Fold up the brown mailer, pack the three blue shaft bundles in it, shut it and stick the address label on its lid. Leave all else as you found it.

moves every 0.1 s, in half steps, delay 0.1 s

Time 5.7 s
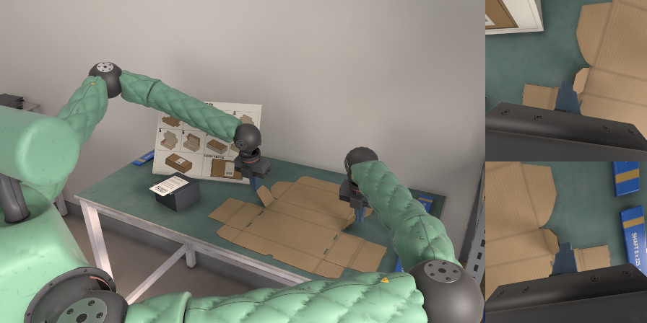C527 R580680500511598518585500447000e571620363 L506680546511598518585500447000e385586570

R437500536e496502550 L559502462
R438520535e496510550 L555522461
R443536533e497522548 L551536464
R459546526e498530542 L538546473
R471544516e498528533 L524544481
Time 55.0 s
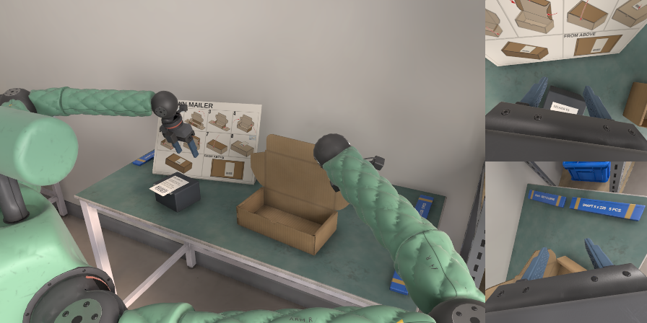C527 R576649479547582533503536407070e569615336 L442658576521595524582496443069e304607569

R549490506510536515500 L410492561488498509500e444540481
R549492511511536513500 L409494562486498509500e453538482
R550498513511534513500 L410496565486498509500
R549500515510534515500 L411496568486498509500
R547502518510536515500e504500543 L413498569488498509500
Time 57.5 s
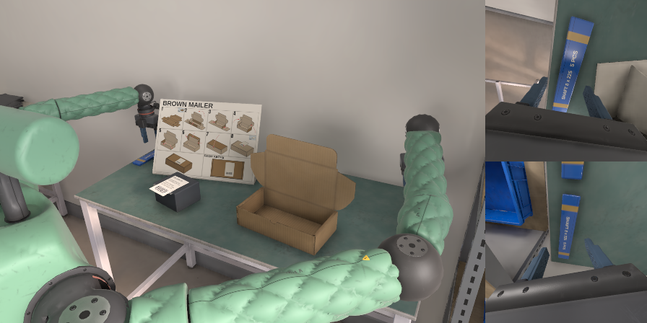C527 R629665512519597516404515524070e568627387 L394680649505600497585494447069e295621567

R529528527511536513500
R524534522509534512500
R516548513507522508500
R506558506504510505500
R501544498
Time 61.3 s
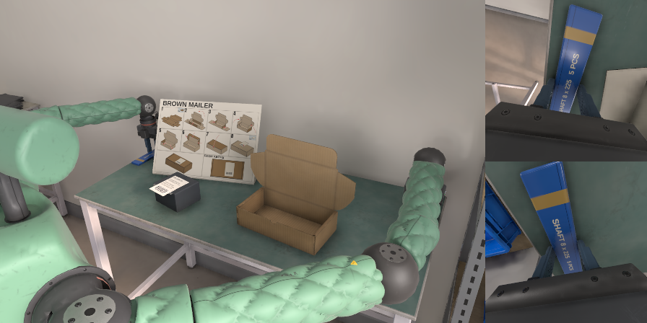C527 R636692519512597519415500552044e565641399 L395692649505600497585494447044e296625568

hold
R497494496
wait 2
R495466493 L484470491
R489436483 L468444483
R471422457500496500500 L447424471501508498500
R454428430500490500500 L432420457500518500500
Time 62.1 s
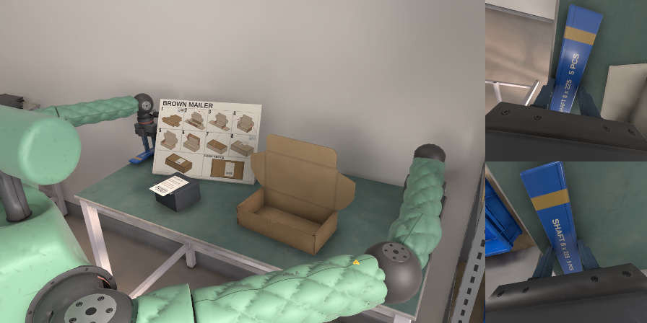C527 R635687519512597519415500552044e566638396 L392688648505600497585494447044e292626566

R443446412502482501500 L426426444502526501500
R438454409502474501500 L430432435502532501500
R437464411499470502500e513496405 L440440426500534500500
R435466410499466502500e509496407 L450444416500534500500
R433468409499466502500e505498407 L469446406500534500500
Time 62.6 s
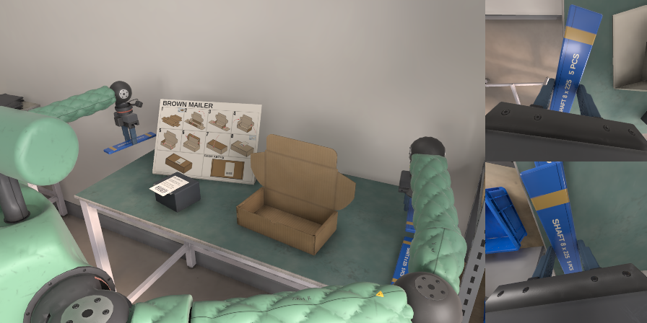C527 R621674498509597521407501537044e572635368 L374671634504600497570495429044e275633555

R432470407500466500500e501500410 L489448399502534501500e477522479
R430470410500466500500e497500412 L512452397502534501500e491514491
R428472411501466503500e495502417 L530458398500534500500e502504501
R420472416501466503500e491500420 L549464401499534502500e512488511
R414474419499466502500 L560470405499534502500
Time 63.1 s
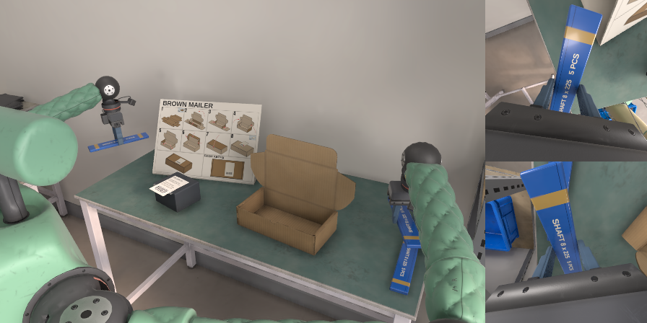C527 R604667476503597523400501508044e571633342 L373660609503600497547496412044e267640548

R406474433500466500500 L571474411502534501500
R401476451499468502500 L575478416500534500500
R393480479499466502500 L584482420500534500500
R390486506499466502500 L587486427500534500500
R393490538502466501500e509500546 L592490431500534500500
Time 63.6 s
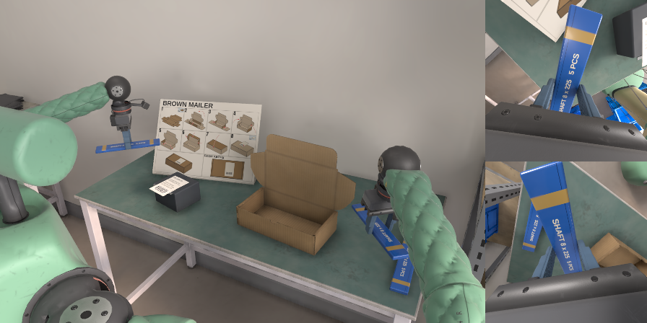C527 R580662461496598522402501478044e569633326 L390655587501600498519497402044e273633553

R399492557502466501500e513498568 L595492433500534500500
R408494569500468500500e514500583 L598494437503534499500
R412496575500466500500e513502598 L600496436503534499500
R419498579500466500500e510504603 L600498441500534500500
R422496581502468501500e506502606 L603498444500534500500e602440542
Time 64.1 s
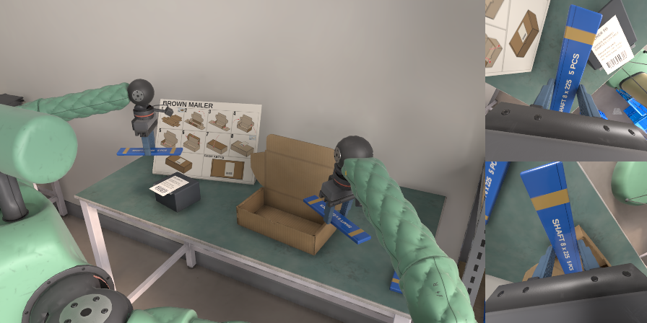C527 R555661476490598519413500451044e571633342 L414654572501600499489499401044e290620564

R422498581502468501500e503504608 L604502447501534498500e607440537
R421498583502468501500e498504613 L604504447503534499500e611444535
R422500581500468500500e493506614 L603506449502534501500e619450532
R427506576500470500500e488510610 L604510451500534500500e623456528
R444522558502476501500e489516583 L605512452501532498500e624462524
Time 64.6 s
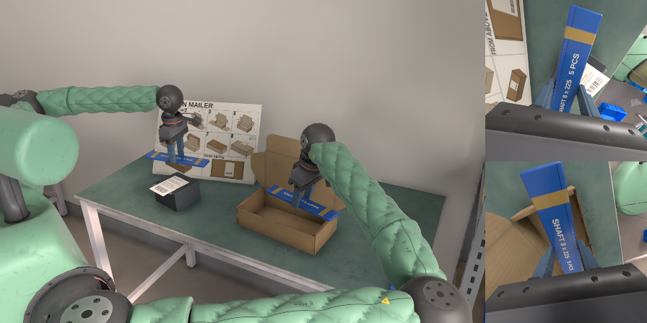C527 R534662498484598515431500428044e572632368 L440656559500600499460499408044e315606573

R461532538502484501500 L604512451501530498500e624468519
R483524516502492501500 L593508450503522499500e615476514
L573502458e595482508
L545498472500504500500e563488505
hold
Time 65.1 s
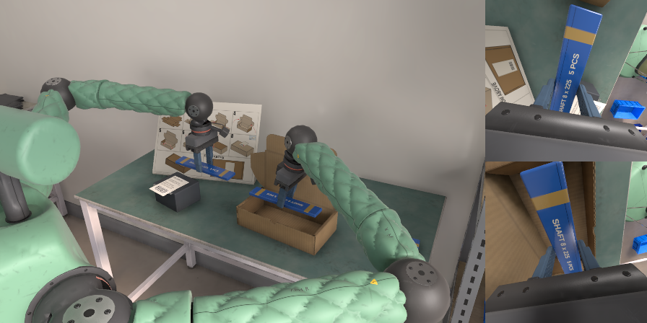C527 R526668507482597513441500419044e570635380 L464660549500600501442500419044e340598576

hold
hold
hold
hold
R503496495 L502496496
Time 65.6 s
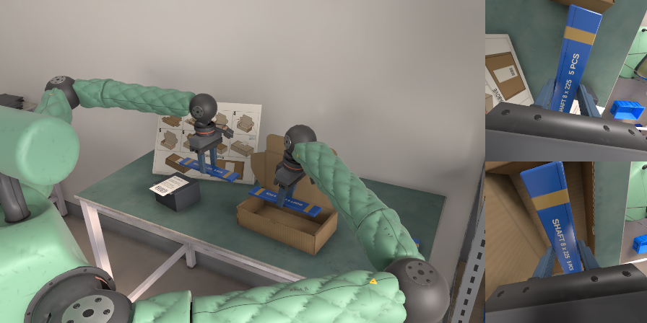C527 R526668507482597513441500419044e570635380 L466660548500600500441500419044e343598577

R502496496 L502496496
R502496496
hold
hold
hold
R500532496
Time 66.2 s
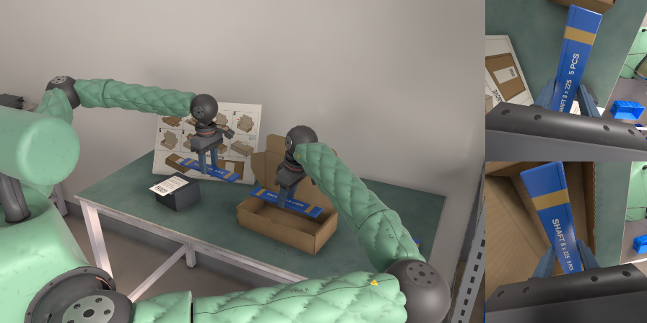C527 R526668507482597513441500419044e570635380 L466661547500600500441500419044e343598577

R500570496
R499592493
R500584496
R499566497
R499546497500500500521
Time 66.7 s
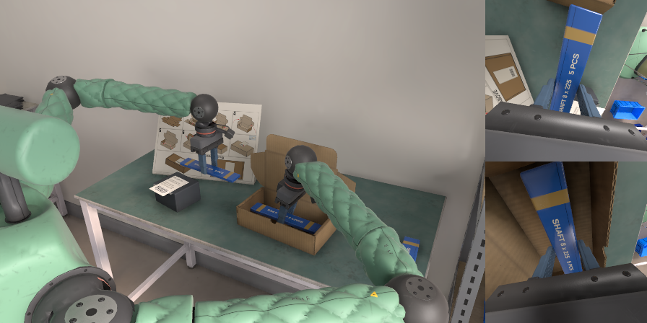C527 R526685506482597513441500419044e570644378 L466661547500600500441500419044e343598577

R499524497
hold
hold
hold
hold
R499464497
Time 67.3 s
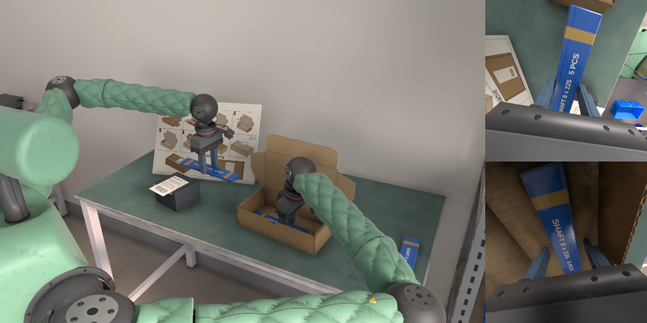C527 R526692506482597513441500419065e570647378 L466660547500600500441500419044e343598577

R499428497500500500505e501468512
R503398495500502500500e501454510
R508396489498506499500e502450505
R529418468496520498500
R547438450496532498500 L506494494
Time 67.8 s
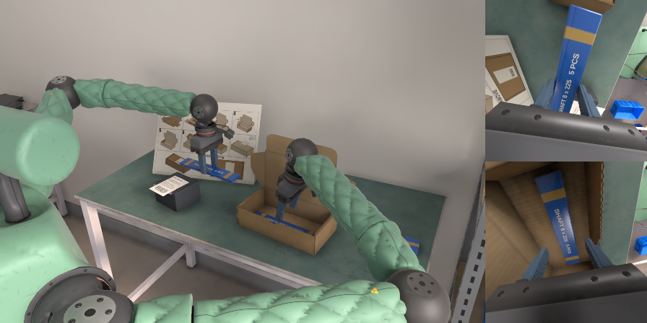C527 R527675505482598513439500420070e570638378 L466661547500600500441500419044e343598577

R561456438494538499500 L525494479
R565460435494538499500 L547494464
R564464437494538499500 L562494456e584482500
R566464438494540499500 L570496451e593478496
R565464439492540498500 L569496448e594484494
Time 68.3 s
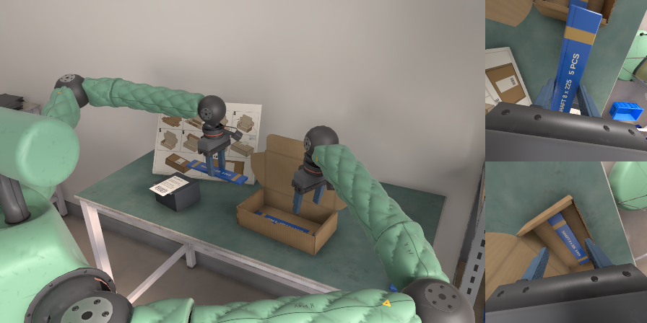C527 R542663492488598513418497443070e572631362 L474661542500600500441500419044e353596577

R566468440492538498500 L569498448e596490491
R572472443494538499500 L569496448e595490488
R576480448494538499500 L571496449e594490485
R580492457494538499500 L568496450e594494482
R583504463492540498500 L568498450e592498481
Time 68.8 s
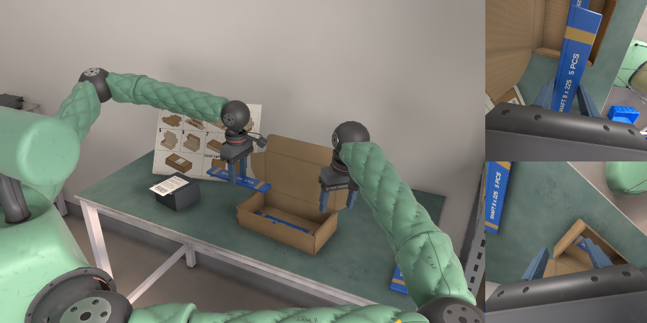C527 R560656477493599511403496475070e572627348 L492661529499600500441500419044e375591574

R584516470493540496500 L568498450e591500479
R585522473493540496500 L570498451e590500476
R584530475495538497500 L568498450e589502473
R581532476494538499500 L567500452e589504471
R580534475492538498500 L567500452e588504468
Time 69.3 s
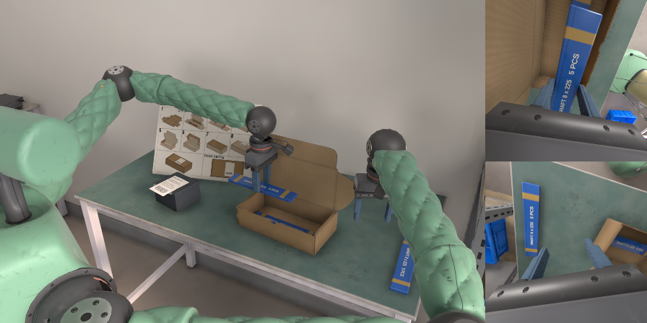C527 R582661470497600506401496510070e571627342 L511662517499600500441500419044e396589568

R577534476493538496500 L561502454e582510470
R576538473493540496500 L550518461e572520475
R570544472495536497500 L535532473e557526483
R542554482496524498500 L516524488
R515560492
